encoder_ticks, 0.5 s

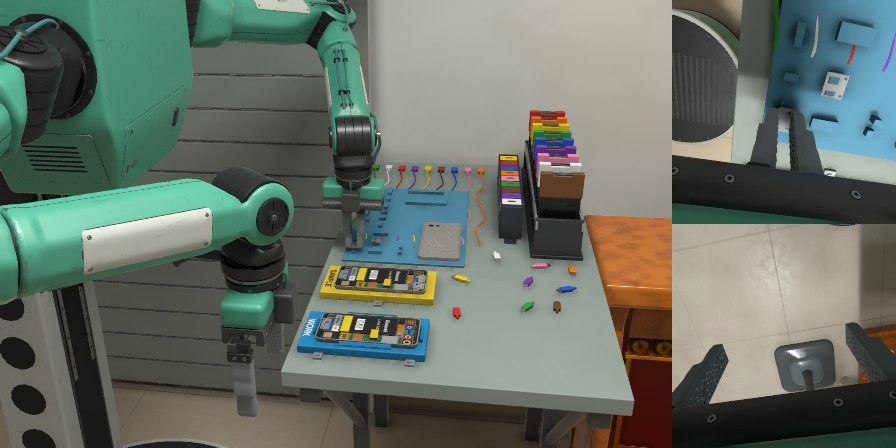R joints 63 79 -79 132 -103 82 -127, 395 -360 149, 0 0 -100, 0 100 0, 110. L joints 74 56 -110 125 62 -69 -14, 402 246 29, 0 0 -100, 100 1 0, 11. Torso joints 691. Base. Camera 626 -1062 666, -18 89 -41, 98 18 -3
2769,2950,1154,3546,871,2984,601,110,2887,2690,802,3468,2756,1260,1889,11,691,0,0,2048

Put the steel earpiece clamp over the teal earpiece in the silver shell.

2769,2950,1153,3545,870,2983,601,110,2927,2563,842,3428,2829,1206,1947,9,692,0,0,2048
